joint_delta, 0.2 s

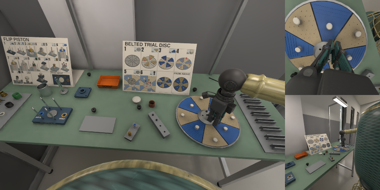R joints 98 55 80 128 -87 -91 -160, 557 -210 58, -8 -10 -99, -79 61 0, 8. Torso joints 601. Base. Head 17 47. Camera 127 22 600, 66 20 -73, 29 -96 0

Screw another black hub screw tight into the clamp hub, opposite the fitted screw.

R486502506497507507640492 T508 B500500500 E500500
